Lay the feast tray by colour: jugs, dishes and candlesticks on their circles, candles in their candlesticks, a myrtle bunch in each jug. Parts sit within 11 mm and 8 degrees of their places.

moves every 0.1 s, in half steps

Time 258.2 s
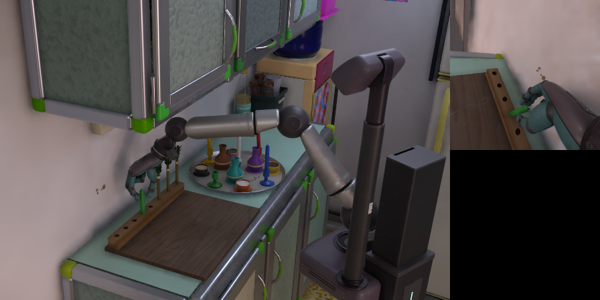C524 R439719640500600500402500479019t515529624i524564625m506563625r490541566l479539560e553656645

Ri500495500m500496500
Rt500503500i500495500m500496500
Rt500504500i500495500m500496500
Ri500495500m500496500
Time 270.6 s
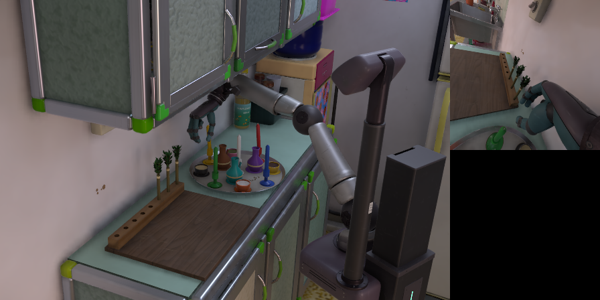C524 R482699709503597474411491455027t515526624i523567626m507568626r490540566l478539560e570669682

R472514494476542495500
R473514492476542495500
R472516491475544493500
R473518489475542493500
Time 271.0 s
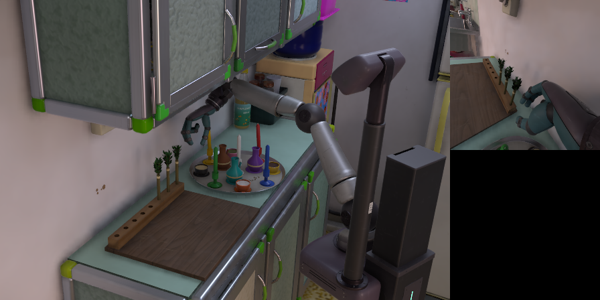C524 R477702707498592461403489479027t515526624i523568626m507568626r490540566l478539560e572667681

R472520491475542493500
R471520488478542493500
R470520487478542493500
R471520485479538494500
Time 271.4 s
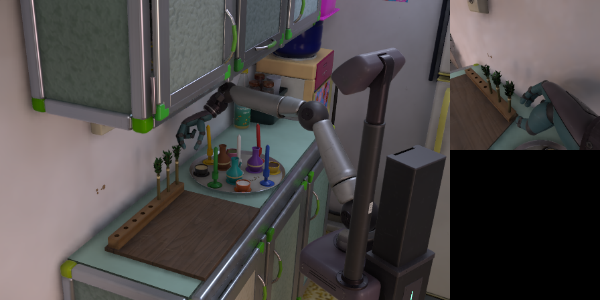C524 R472705706492587451400492502027t515526624i523568626m507568626r490540566l478539560e574664680

R471522485481534495500
R473520487485524496500
R474518485491516498500
R480516487
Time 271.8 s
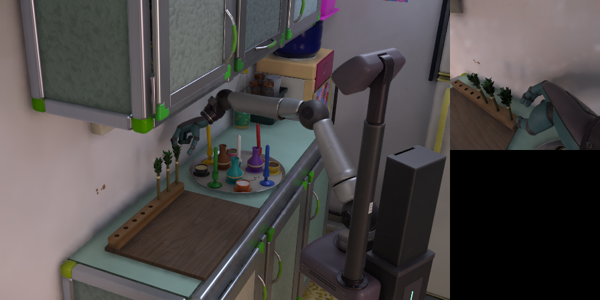C524 R466709703485581443402497521027t515526624i523568626m507568626r490540566l478539560e574663678

R487510490
hold
R500502497
hold
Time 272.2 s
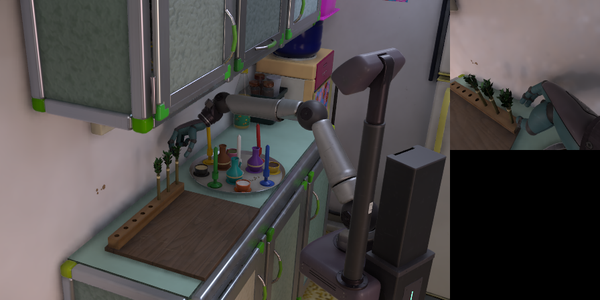C524 R464710702484581443403497523027t515526624i523568626m507568626r490540566l478539560e573663678

hold
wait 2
R502500494
R499504484
R498510473
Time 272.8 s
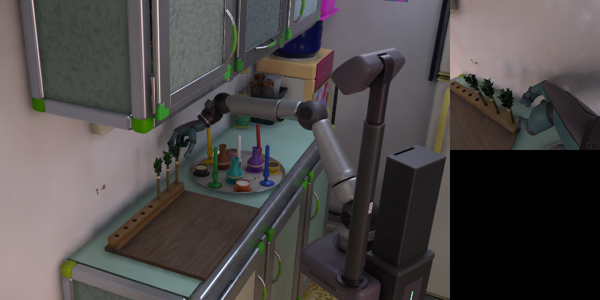C524 R464711701484581443403497523027t515526624i523568626m507568626r490540566l478539560e573663678

R495516464
R496518462
R497516465t500502500i500498500m500498500
R498512473t500505500i500494500m500494500
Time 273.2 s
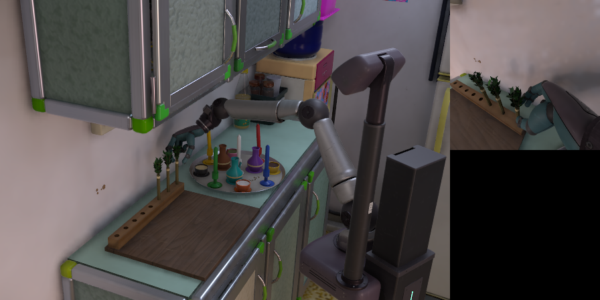C524 R462714695484581443403496523026t515526624i523567626m507568626r490540566l478539560e573661676

R499508482t500505500
R500504490t500505500i500494500m500494500
Rt500504500i500494500m500494500
Rt500504500i500494500m500494500
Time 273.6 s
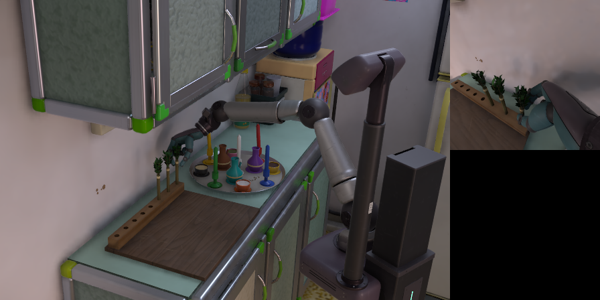C524 R462715693484581443403496523013t515532624i523560626m507561626r490540566l478539560e574660676

Rt500504500i500494499m500494499
Rt500504500i500493499m500494499
Rt499500500i500495500m500494500
Rt500502499i500499499m500499499
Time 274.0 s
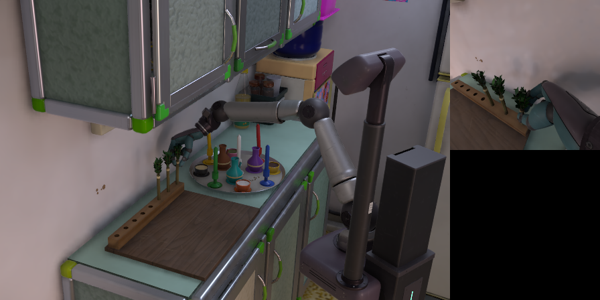C524 R462715693484581443403496523006t515534625i524554626m507554626r490540566l478539560e574660676

Rt500506499i499499499m499499499r500500498l501500498
Rt500506498r500500497
Rt500506498i499497499m499498499l501500497
Rr499500497
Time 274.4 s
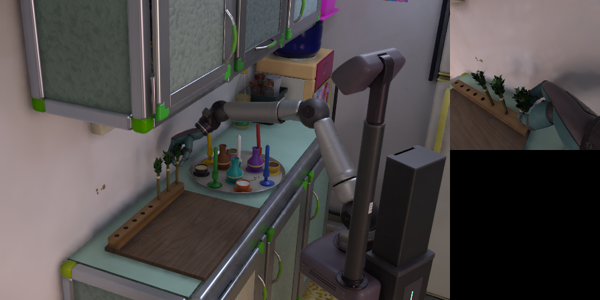C524 R462715693484581443403496523005t515535624i524555626m506555625r491540563l479539558e574660676

hold
Rr500501498l500501498
hold
R501496498
R501486498
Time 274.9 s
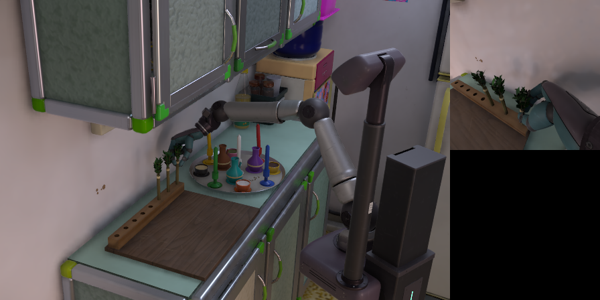C524 R462715693484581443403496523005t515535624i524555625m506555625r490541561l479540555e574660676

R501470498
R503448500
R504432501
R506428505
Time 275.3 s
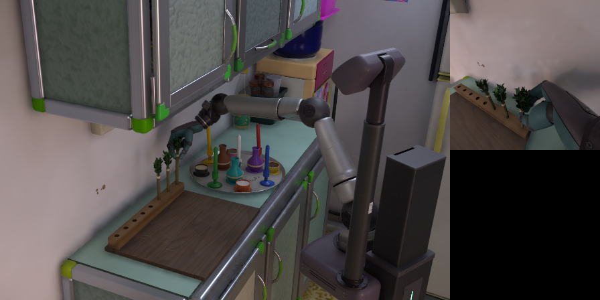C524 R462707693484581443403496523005t515535624i524554625m506555625r491541561l479540555e574659674

R511434511
R520444523501502498500
R531450539500506500500
R546456558500512500500
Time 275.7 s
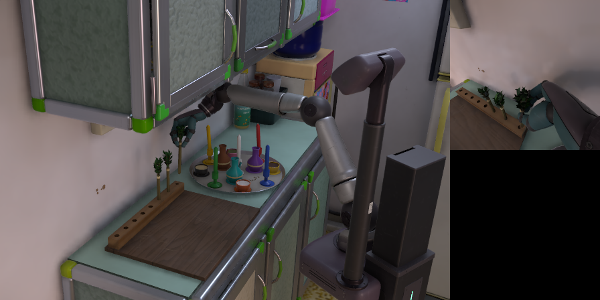C524 R465698697483581444403497525005t515535624i524554625m506555625r491541561l479540555e574658673

R560462579500518500500
R572470593500524500500
R578478602500530500500
R580484606500534500500
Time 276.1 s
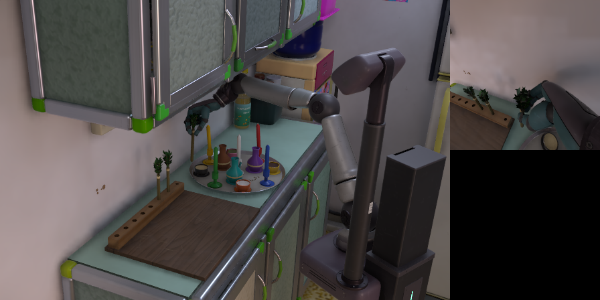C524 R476693713475581447408497538005t515535624i524554625m506555625r491541561l479540555e581655674

R581486608500536500500
R581488608500536500500
R580488609500536500500
R578488605502534501500
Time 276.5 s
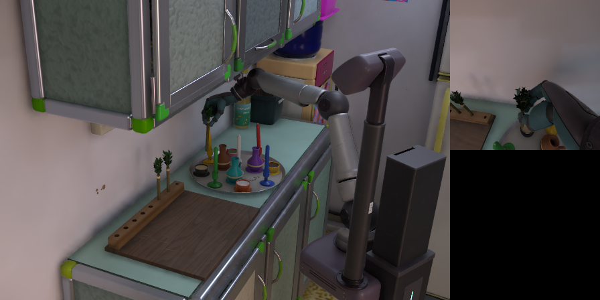C524 R489691731465581453418497557005t515535624i524554625m506555625r491541561l479540555e588653674

R575492600502530501500
R566494585500524500500
R554496571500516500500
R540496553500510500500
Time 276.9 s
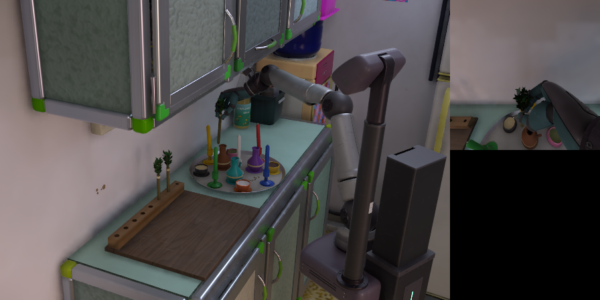C524 R499690746458581458426496567005t515535624i524554625m506555625r491541561l479540555e592654677

R529498537
R519500522
R511500511
hold
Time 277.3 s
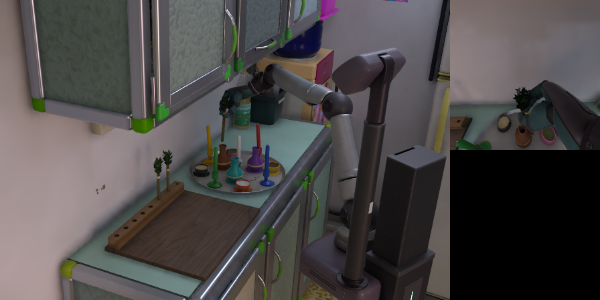C524 R502690750458581459427496568005t515535624i524554625m506555625r491541561l479540555e592656679

hold
R501500498
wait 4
R501500498501500498500
R501508496502500497500
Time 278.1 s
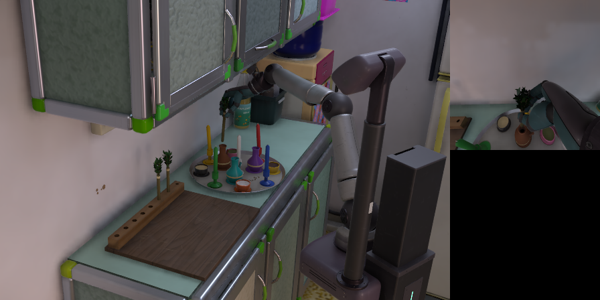C524 R502691750458581459427497568005t515535624i524554625m506555625r491541561l479540555e592656679

R499516494504500495500
R499522494
R500524497502500497500
R501528498
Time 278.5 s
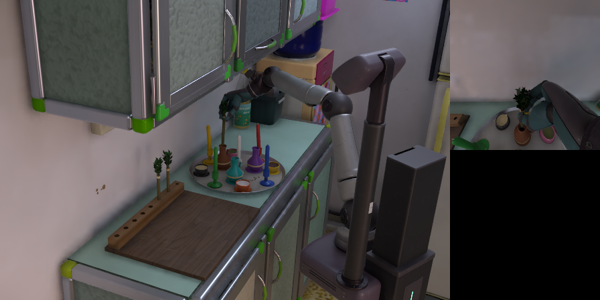C524 R502694750460583460427497568005t515535624i524554625m506555625r491541561l479540555e592656679

R501538498
R503554500
R502570497
R503578500
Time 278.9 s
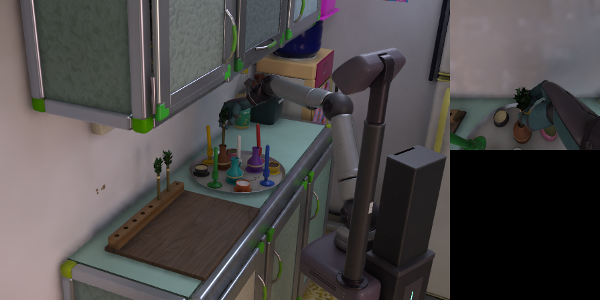C524 R502704750460583460427497568005t515535624i524554625m506555625r491541561l479540555e593656680

R501578498
R499562502497500498500
R498544503495500496500
R498528503496500495500
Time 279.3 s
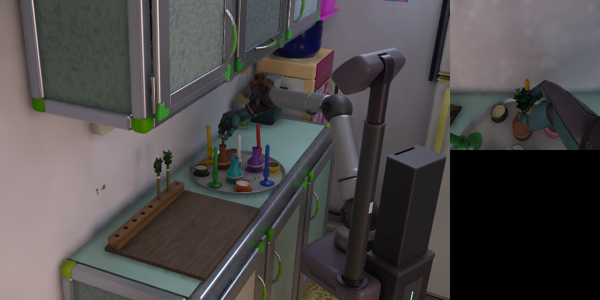C524 R501714750461583459427500568005t515535624i524554625m506555625r491541561l479540555e593659682

R497518500496500495500
R498508499
hold
hold
hold
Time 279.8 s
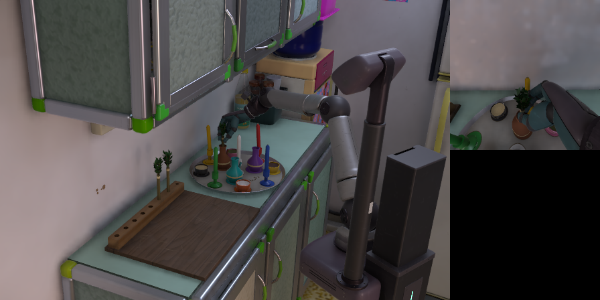C524 R501716750463583458427502568005t515535624i524554625m506555625r491541561l479540555e591660683

R503500500
R501502498
R501504498
R501504498
R501506498
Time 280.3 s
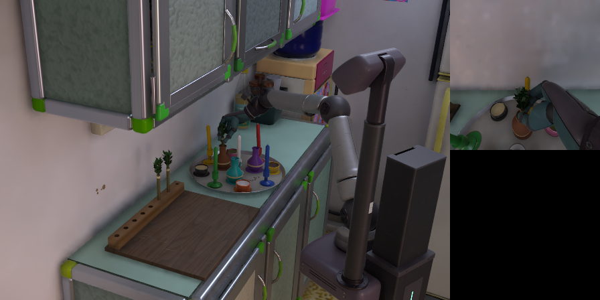C524 R501717750463583458427502568005t515535624i524554625m506555625r491541561l479540555e591660683

hold
Rt500502500i500499500m500499500
R501504498t500499500i500501500m500501500
Rt500497500i500502500m500503500
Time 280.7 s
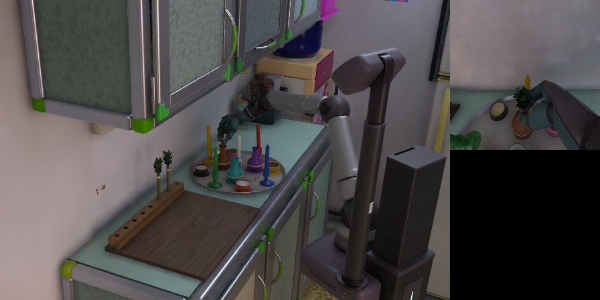C524 R501717751463583458427502568006t515534624i524555626m506555625r491541561l479540555e591660683

Rt500497500i500503500m500503500
hold
Rt500501500i500504500m500503500r500500502l500500501
Rt500501500m500503500l500499502
